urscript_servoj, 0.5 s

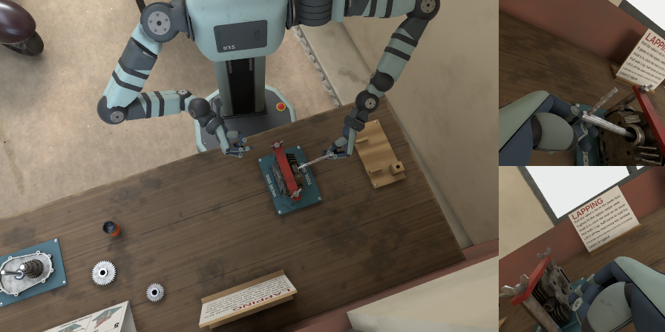R joints 50 45 57 131 -67 25 -70, 378 -14 101, 28 94 -17, 96 -29 -1, 0, tips 17 37 67, 15 40 104, 5 37 62, -8 34 55. L joints 113 85 32 126 -2 3 -9, 437 208 111, 18 -94 -29, -86 -30 41, 0, tips 12 -50 98, 19 -37 103, 4 -29 97, -9 -36 47. Torso joints 769. Base. Camera 834 -45 1335, -31 2 -95, 13 99 -2
servoj([0.8738, 0.7790, 0.9944, 2.2892, -1.1766, 0.4415, -1.2179]) # right
rq_move(255) # right
set_thumb([0.017, 0.037, 0.067]) # right
set_index([0.015, 0.040, 0.104]) # right
set_middle([0.005, 0.037, 0.062]) # right
set_ring([-0.008, 0.034, 0.055]) # right
servoj([1.9655, 1.4893, 0.5534, 2.1940, -0.0365, 0.0586, -0.1569]) # left
rq_move(255) # left
set_thumb([0.012, -0.050, 0.098]) # left
set_index([0.019, -0.037, 0.103]) # left
set_middle([0.004, -0.029, 0.097]) # left
set_ring([-0.009, -0.036, 0.047]) # left
set_torso([0.769])
set_base([0.000, 0.000, 0.0000])

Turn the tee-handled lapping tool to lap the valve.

servoj([0.8701, 0.7765, 0.9947, 2.2915, -1.1812, 0.4408, -1.2261]) # right
set_thumb([0.018, 0.037, 0.068]) # right
servoj([1.5058, 1.1941, 0.5209, 1.8439, -1.0263, -0.2756, -0.8039]) # left
set_thumb([0.017, -0.070, 0.083]) # left
set_index([0.013, -0.021, 0.093]) # left
set_middle([0.003, -0.022, 0.092]) # left
set_base([0.000, 0.000, 0.0001])
